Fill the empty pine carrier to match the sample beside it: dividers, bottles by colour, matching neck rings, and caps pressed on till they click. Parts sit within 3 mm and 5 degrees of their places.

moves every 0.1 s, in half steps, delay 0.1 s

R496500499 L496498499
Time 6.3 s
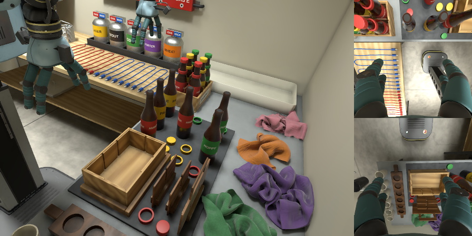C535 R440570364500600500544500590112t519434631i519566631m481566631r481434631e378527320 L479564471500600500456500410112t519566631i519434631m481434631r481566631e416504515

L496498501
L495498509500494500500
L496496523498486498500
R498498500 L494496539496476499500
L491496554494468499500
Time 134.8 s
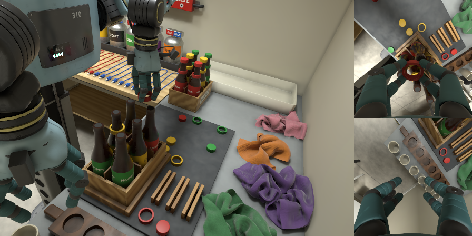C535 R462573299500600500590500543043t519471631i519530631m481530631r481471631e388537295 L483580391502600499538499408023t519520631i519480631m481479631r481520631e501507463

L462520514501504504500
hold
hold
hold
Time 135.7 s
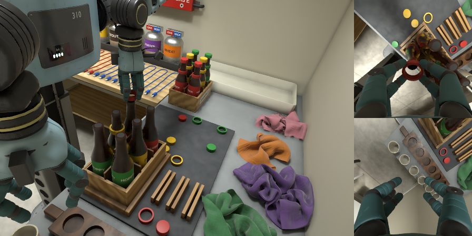C535 R462573299500600500590500543043t519471631i519530631m481530631r481471631e388537295 L476583393500600500536500407023t519520631i519480631m481479631r481520631e502508462

L501538504
L499550504
L499560504
L498566502
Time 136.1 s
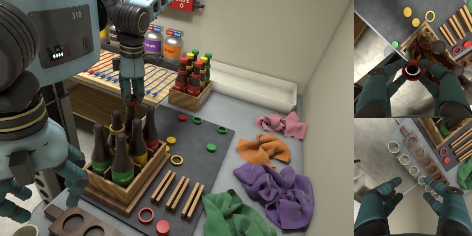C535 R462573299500600500590500543043t519471631i519530631m481530631r481471631e388537295 L476588393498600501536502407023t519520631i519480631m481479631r481520631e503511460

L498566502
L498560502
L499550504
L499538504
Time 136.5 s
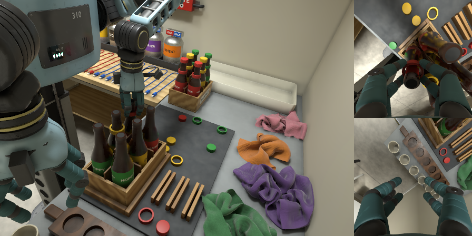C535 R462573299500600500590500543043t519471631i519530631m481530631r481471631e388537295 L476598393498600501536502407023t519520631i519480631m481479631r481520631e504514457

L499528504t500494498i500512496m500512496r500489496
Lt500498500i500504499m500504499r500496499
Lt500501500i500499500m500499500r500501500
L500502502t500503500i500497500m500497500r500503500
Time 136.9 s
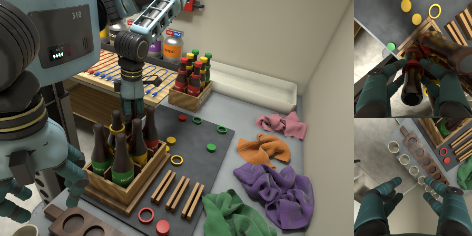C535 R462573299500600500590500543043t519471631i519530631m481530631r481471631e388537295 L476603393498600501536502407025t519521631i519479631m481479631r481521631e505516456

Lt500505500i500495500m500495500r500505500
Lt500508500i500492500m500492500r500508500
Lt500506500m500494500
Li500496500r500504500
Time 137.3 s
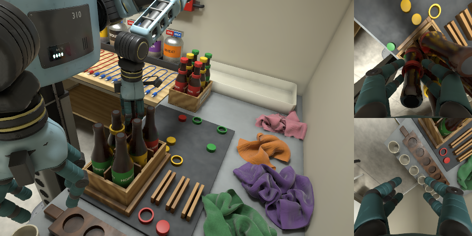C535 R462573299500600500590500543043t519471631i519530631m481530631r481471631e388537295 L477603393498600501536502407037t519527631i519473631m481473631r481527631e505516456

Lm500499500
hold
hold
L498478502
L498454502
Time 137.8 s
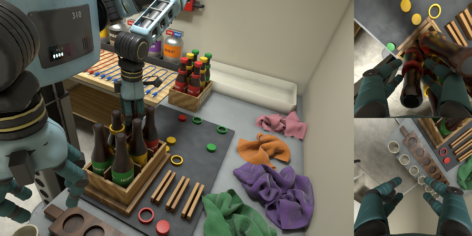C535 R462573299500600500590500543043t519471631i519530631m481530631r481471631e388537295 L476603393498600501536502407042t519529631i519471631m481471631r481529631e505516457

L498418502e488464522
L499394504500500498500
L506388511
L515402520
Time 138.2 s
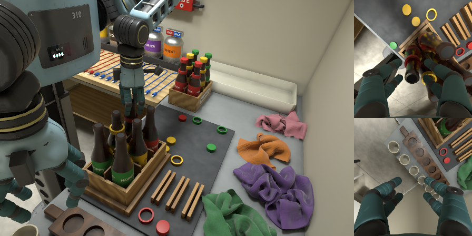C535 R462573299500600500590500543043t519471631i519530631m481530631r481471631e388537295 L477589393499600500536501407042t519529631i519471631m481471631r481529631e503510461

L537444538500502500500
L556490556
L573532571
L582558580500502500500
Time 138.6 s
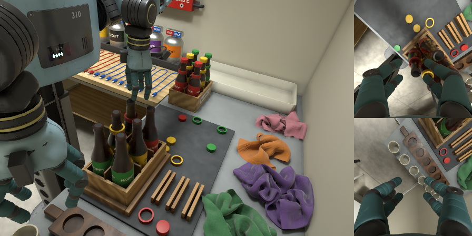C535 R462573299500600500590500543043t519471631i519530631m481530631r481471631e388537295 L484584399499600500535500407042t519529631i519471631m481471631r481529631e503510472

L587570585
L587578587502504500500e508546584
L588580589502504498500
L588580589
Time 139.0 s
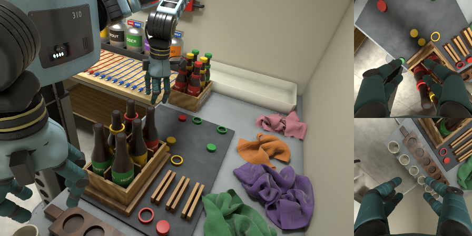C535 R462573299500600500590500543043t519471631i519530631m481530631r481471631e388537295 L498595412498600500534501406042t519529631i519471631m481471631r481529631e505518485

L588580589
L590580588500502498500
L590582588e489566571
L590582588500504498500e487572567
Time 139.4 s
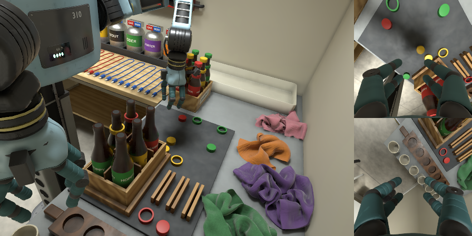C535 R462573299500600500590500543043t519471631i519530631m481530631r481471631e388537295 L511607425498600500533500406042t519529631i519471631m481471631r481529631e504526497

L590582588e486572559
L590582588501504496500
L590580588
L590580588e487552531
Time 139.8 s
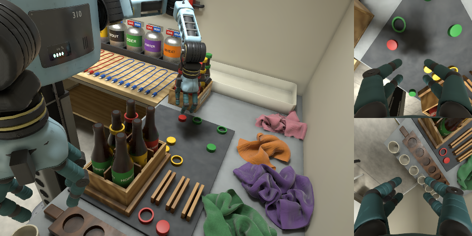C535 R462573299500600500590500543043t519471631i519530631m481530631r481471631e388537295 L525619438499600500531500405042t519529631i519471631m481471631r481529631e502536505

L587580587e491546520
L580578580500502498500
L561570565
L542558544
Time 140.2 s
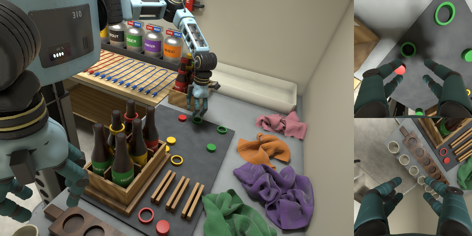C535 R462573299500600500590500543043t519471631i519530631m481530631r481471631e388537295 L538631450498600500531500405042t519529631i519471631m481471631r481529631e501542508

L522538525
hold
hold
L498502502502500498500
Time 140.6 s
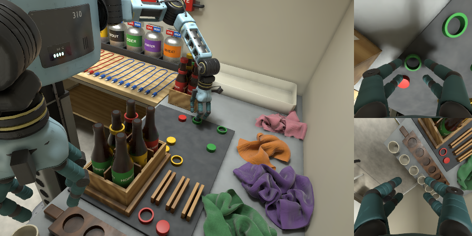C535 R462573299500600500590500543043t519471631i519530631m481530631r481471631e388537295 L541636453499600500530500405042t519529631i519471631m481471631r481529631e501544507

L498500500
hold
hold
L500508500
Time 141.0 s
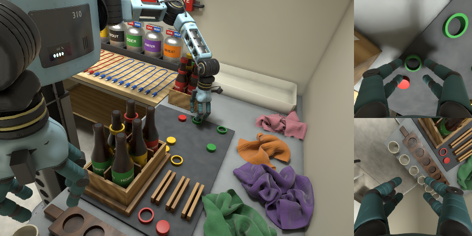C535 R462573299500600500590500543043t519471631i519530631m481530631r481471631e388537295 L541636453500600500530500405042t519529631i519471631m481471631r481529631e501544507

L500518500
L500532500
L500538500t500496500i500505500m500505500r500495500
L500536500
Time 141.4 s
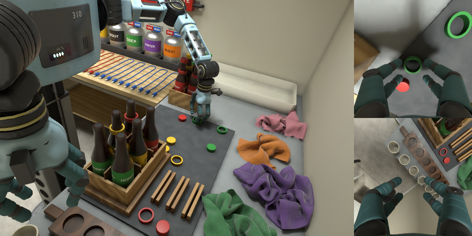C535 R462573299500600500590500543043t519471631i519530631m481530631r481471631e388537295 L541640453500600500530500405041t519528631i519472631m481471631r481528631e502545505

L498532502t500495500i500505500m500505500
L498520502t500496500i500505500m500505500r500495500
L496512503t500496500i500505500m500505500r500496500
L498506500t500496500i500505500m500505500r500496500
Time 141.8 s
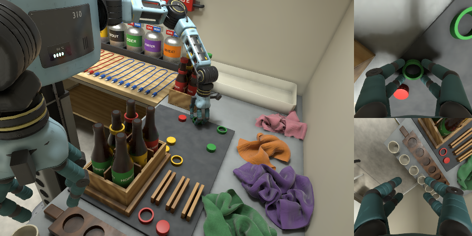C535 R462573299500600500590500543043t519471631i519530631m481530631r481471631e388537295 L541644453500600500530501405029t519523631i519478631m481477631r481523631e503547504

Lt500498500i500505500m500502500r500496500
Li500503499m500503499r500498499
Lt500495499i500509497m500509497r500492498
Lt500491497i500515494m500515494r500486495
Lt500490496i500516494m500517494r500484494
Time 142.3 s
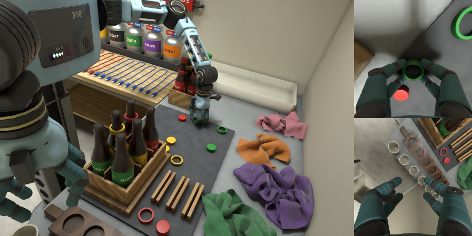C535 R462573299500600500590500543043t519471631i519530631m481530631r481471631e388537295 L541645453500600500530500405025t519521631i519480631m481480631r481521631e503547504

L498496502m500515495
L498476502r500485495
L498450500t499492498
L498412500
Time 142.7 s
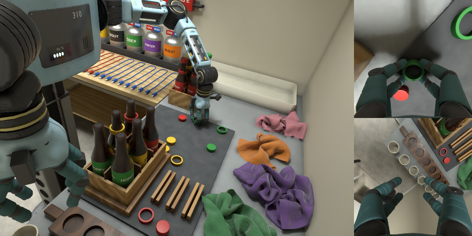C535 R462573299500600500590500543043t519471631i519530631m481530631r481471631e388537295 L541643453500600500530500405022t519520630i519481630m481481630r481520630e502546505

Re500500500 L498380500e479460534
L496358499e477452532
L493348495
L483348485
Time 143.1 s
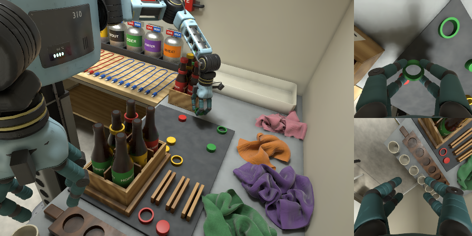C535 R462573299500600500590500543043t519471631i519530631m481530631r481471631e388537295 L541626453501600500530500405022t519520630i519481630m481481630r481520630e499540510

L471350472500500502500
L453364451
L436380434
L421404414
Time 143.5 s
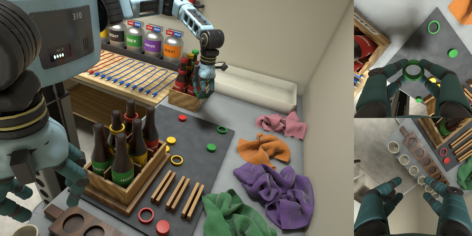C535 R462573299500600500590500543043t519471631i519530631m481530631r481471631e388538295 L537604448501600500530499405022t519520630i519482630m481481630r481520630e497535512

L411426401
L401446391e534458436
L396458388e536456423
L394466386e536456411
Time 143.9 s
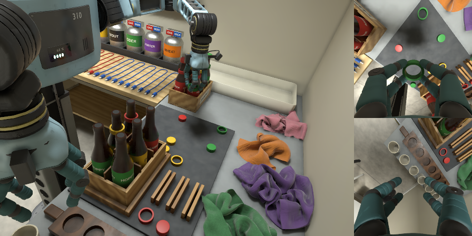C535 R462573299500600500590500543043t519471631i519530631m481530631r481471631e388537295 L524592433501600500530500405022t519520630i519482630m481481630r481520630e501529504

L393468384e533456403
L393470384
L393470384
L393470384498498502500
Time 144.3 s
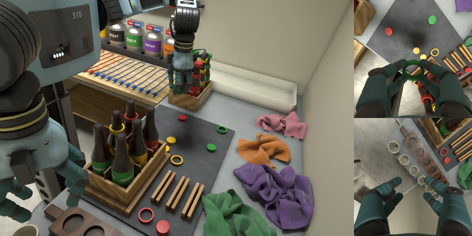C535 R462573299500600500590500543043t519471631i519530631m481530631r481471631e388537295 L509587415501600501530500405022t519520630i519482630m481481630r481520630e506522488

L392470384
L392470384
L392470384e488468364
L392470384
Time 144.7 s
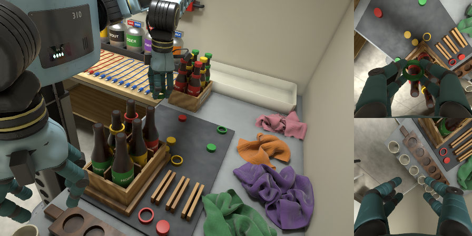C535 R462573299500600500590500543043t519471631i519530631m481530631r481471631e388537295 L493583397501600501531501405022t519520630i519482630m481481630r481520630e507517468

L392470384
L392472384
L393476384
L394488388
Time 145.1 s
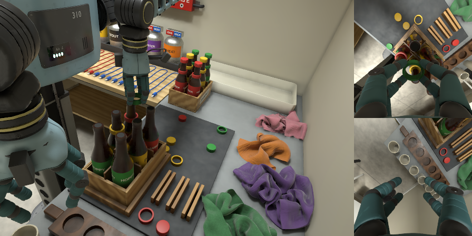C535 R462573299500600500590500543043t519471631i519530631m481530631r481471631e388537295 L477578379500600501531501405022t519520630i519482630m481481630r481520630e501513448

L401502395
L422522420
L447536448
L469532475
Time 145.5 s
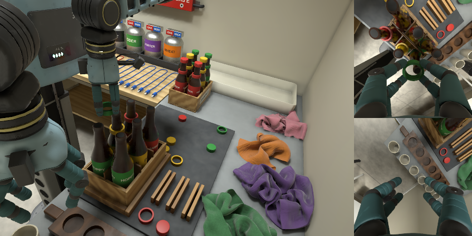C535 R462573299500600500590500543043t519471631i519530631m481530631r481471631e388537295 L463579363500600501531501405022t519520630i519482630m481481630r481520630e493515432

L486522490
hold
hold
hold
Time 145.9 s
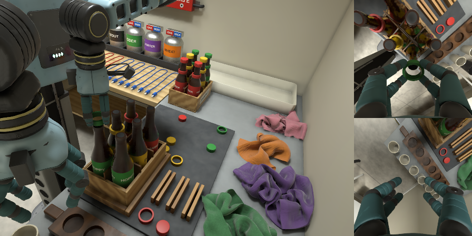C535 R462573299500600500590500543043t519471631i519530631m481530631r481471631e388537295 L461582361500600500531500405022t519520630i519482630m481481630r481520630e492516430

hold
L499504504
L499510506500500502500
L499524506
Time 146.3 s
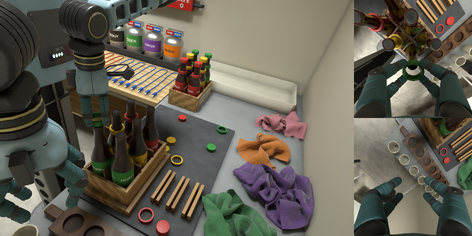C535 R462573299500600500590500543043t519471631i519530631m481530631r481471631e388537295 L461583361500600500531500405022t519520630i519482630m481481630r481520630e492516430

L499538504
L498552502
L498560502
L499566504
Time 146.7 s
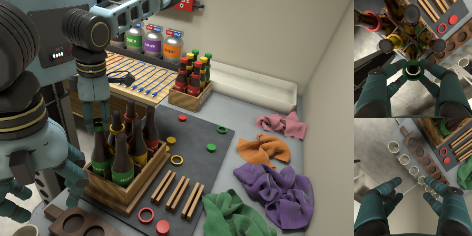C535 R462573299500600500590500543043t519471631i519530631m481530631r481471631e388537295 L461589361499600500531501405022t519520630i519482630m481481630r481520630e493519429

L499566504498500500500
L499560504
L499550504
L498538502
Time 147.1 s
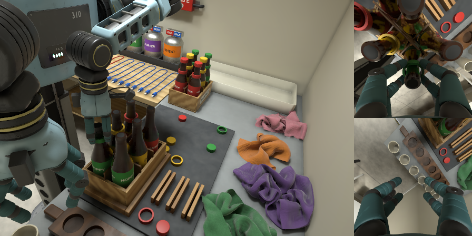C535 R462573299500600500590500543043t519471631i519530631m481530631r481471631e388537295 L461599361499600500531501405022t519520630i519482630m481481630r481520630e494523428

L498528502t500493498i500511497m500510497r500488496
L498516502t500498499i500504499m500503499r500496499
Lt500501500i500499500m500499500r500501500
Lt500503500i500497500m500497500r500503500
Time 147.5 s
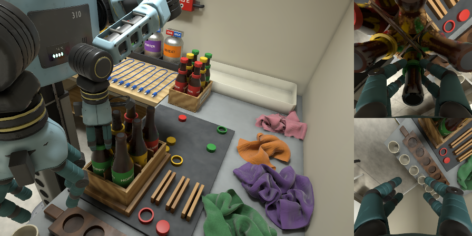C535 R462573299500600500590500543043t519471631i519530631m481530631r481471631e388537295 L461603361499600500531500405023t519520630i519481631m481480631r481520630e494525427

Lt500505500i500495500m500496500r500505500
Lt500508500i500491500m500492500r500508500
Lt500508500i500491500m500491500
Lt500504500i500495500m500494500
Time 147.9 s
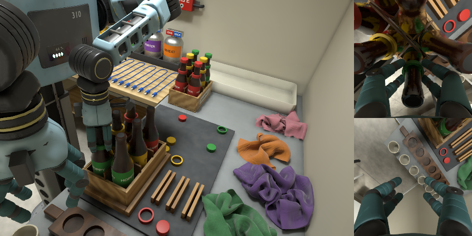C535 R462573299500600500590500543043t519471631i519530631m481530631r481471631e388537295 L461603361499600500531500405036t519527630i519474631m481475631r481526630e494525427

Lt500501500m500498500
Lt500499501r500500501
hold
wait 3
L499476504
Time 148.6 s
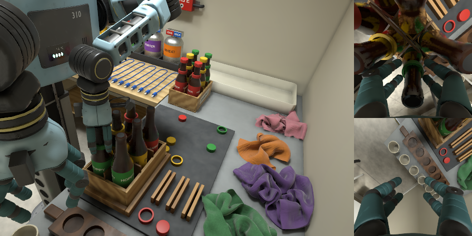C535 R462573299500600500590500543043t519471631i519530631m481530631r481471631e388537295 L461603361499600500531500405041t519529631i519471631m481471631r481529631e494525427

L499448504t500501500r500501500
L505410507
L514382514e501448530
L537374530e512446551
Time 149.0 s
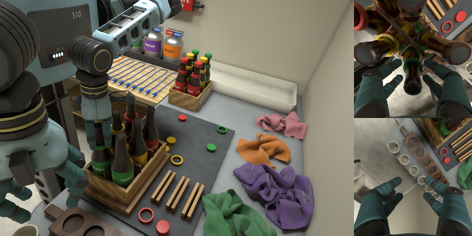C535 R462573299500600500590500543043t519471631i519530631m481530631r481471631e388537295 L461595361499600500531500405042t519529631i519471631m481471631r481529631e494520430

L561384551e524452571
L587418571e539470589
L607454584e547488600
L619488592502506502500e550506605
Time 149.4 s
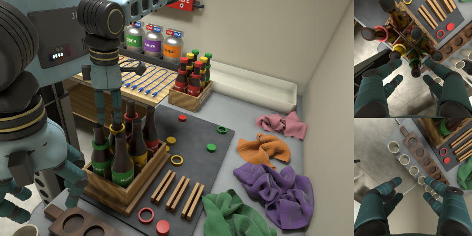C535 R462573299500600500590500543043t519471631i519530631m481530631r481471631e388537295 L471579368499600499531499405042t519530631i519471631m481471631r481530631e499514442

L623512595502510500500
L626526597502520500500
L626532597502526500500
L626534597502532498500
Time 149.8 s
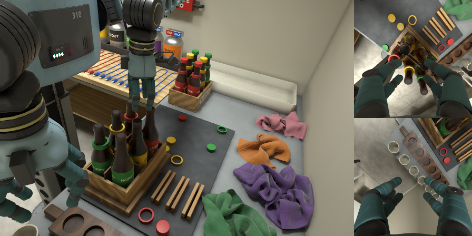C535 R462573299500600500590500543043t519471631i519530631m481530631r481471631e388537295 L490580382498600499525499403042t519530631i519471631m481471631r481530631e506517459

L626536599502534498500
L626536599502534498500
L626536599502534498500
L624536597502534498500e501530581
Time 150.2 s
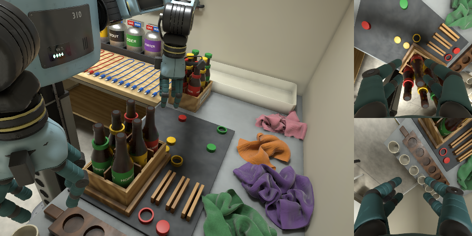C535 R462573299500600500590500543043t519471631i519530631m481530631r481471631e388537295 L509585396498600499508500400042t519530631i519471631m481471631r481530631e509523474

L624536597500536498500e498528571
L626536597500536498500
L626534599502536498500
L626534599502534498500
